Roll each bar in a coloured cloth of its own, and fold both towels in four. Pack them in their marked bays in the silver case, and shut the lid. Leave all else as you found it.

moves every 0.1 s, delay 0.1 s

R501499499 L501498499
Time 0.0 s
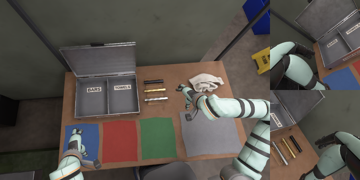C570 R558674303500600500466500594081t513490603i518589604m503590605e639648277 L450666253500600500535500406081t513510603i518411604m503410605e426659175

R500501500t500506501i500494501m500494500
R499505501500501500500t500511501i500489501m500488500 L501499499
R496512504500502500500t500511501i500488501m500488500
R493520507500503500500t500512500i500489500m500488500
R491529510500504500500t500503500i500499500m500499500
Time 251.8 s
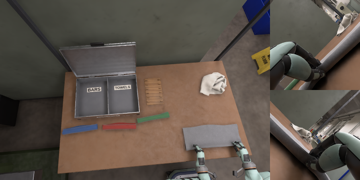C570 R657754254495576564494436576001t512530605i518544606m503544606e735723213 L597754249496576564505565424002t513470606i519456606m504456606e528718195

Rt501491500i500513499m500513500 Lt500509499i500485500m500487500
Rt501491500i500512498m500508500 Li500487498m500491500
Rt500496500i500506499 Lt500504500i500494499m500496500
Rt500499500 Lt500501500
Li500501500
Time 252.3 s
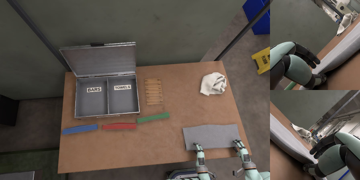C570 R657754254495576564494436576025t513520605i518558605m503557605e735722213 L597754249495576564505565424025t512479604i518441605m504442605e528718195

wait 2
R500499498 L500498498
R500499496 L500498496
R501498493 L501498493
R501497490 L501498490
R501497488 L501497488
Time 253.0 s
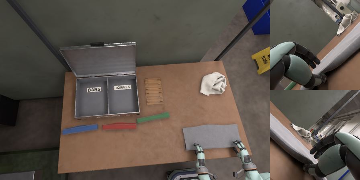C570 R658754252495576564494436576025t513521605i518558605m503558605e735723212 L597754248496576564505565424025t512480604i518442605m504442605e528718194

R501496488e501502497 L501496488e500502498
R501492489498499500500e502497500 L501492489498501500500e498496500
R501486491495498500500 L501486491495502500500e494491501
R501480494493497499500 L500479494493504500500e491482504
R501476497491496499500 L500476496491506500500e489474506
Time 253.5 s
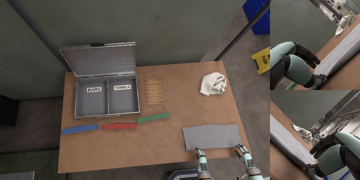C570 R658749247494580560492440579025t513521605i518558605m503558605e736723211 L597749242497580560503560420025t512479604i518442605m504442605e526718193

R504478502491494498500 L503479500491509501500
R508483508492493498500 L506485505492512502500
R511487513492493498500 L508490509493514502500
R513489516492492497500 L510493510493515503500
R513490518492492497500 L510493511493516503500
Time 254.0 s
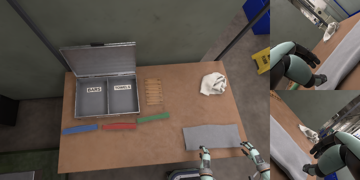C570 R661741249491588547481452586025t513521605i518558605m503558605e744707214 L600742244505587548487549414025t512479604i518442605m504442605e521701197

R513490518492492498500 L510493511493516502500e498466506
R513490517492492498500 L509494511493516502500
R513490517493492497500 L509494511493516503500
R513490517493492497500 L510494511493516503500
R513490518492493498500 L510494511493516503500
